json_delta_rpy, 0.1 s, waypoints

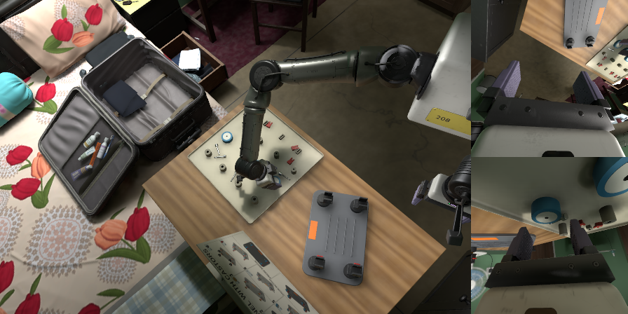R 337 -494 59, -32 38 -87, -77 -64 0, 66. L 369 -18 465, 0 0 -100, 0 -100 0, 94. Base. Camera 753 -222 1299, -31 -33 -89, -48 87 -15

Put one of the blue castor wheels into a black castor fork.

{"right": {"position": {"x": 0.5, "y": 0.0, "z": -3.0}}, "left": {"position": {"x": -0.1, "y": -0.4, "z": 0.0}}, "base": {"forward": 0.0, "left": 0.1, "turn_left": 0.0}}
